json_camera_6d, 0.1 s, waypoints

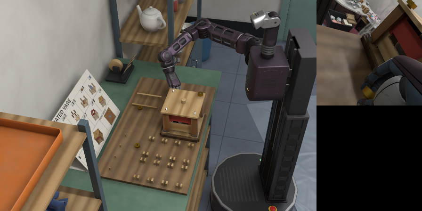R 95 -72 2167, 4 75 67, 44 58 -68, 11, tips 13 28 104, 20 51 105, 5 51 105, -9 34 55, -18 33 49. Base. Camera 1468, -4 -74 -67
{"arm": {"position": [0.095, -0.072, 2.167], "rotation": [0.896, -0.323, 0.305, 0.442, 0.584, -0.681], "gripper": 0.011, "thumb": [0.013, 0.028, 0.104], "index": [0.020, 0.051, 0.105], "middle": [0.005, 0.051, 0.105], "ring": [-0.009, 0.034, 0.055], "little": [-0.018, 0.033, 0.049]}, "base": [0.000, 0.000, 0.000]}

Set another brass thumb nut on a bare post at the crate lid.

{"arm": {"position": [0.096, -0.055, 2.187], "rotation": [0.894, -0.341, 0.291, 0.442, 0.558, -0.703], "gripper": 0.010, "thumb": [0.013, 0.028, 0.104], "index": [0.020, 0.051, 0.105], "middle": [0.005, 0.051, 0.105], "ring": [-0.009, 0.034, 0.054], "little": [-0.018, 0.033, 0.049]}, "base": [0.000, 0.000, 0.000]}
